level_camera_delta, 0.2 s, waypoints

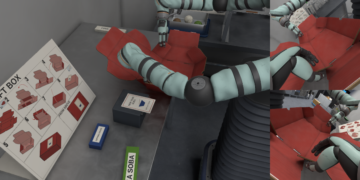R 140 675 1108, 15 99 -6, -32 0 -95, 28, tips 13 19 104, 18 60 105, 4 60 105. L 46 675 824, 15 99 -5, -32 0 -95, 28, tips 13 -19 105, 17 -60 105, 4 -59 105. Base. Camera 1556, -1 67 75, 100 1 0

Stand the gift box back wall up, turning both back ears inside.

R502514499500500500501t500500500i500500500 L502514499500500500499t500500500i500500501m500500500 B500500500
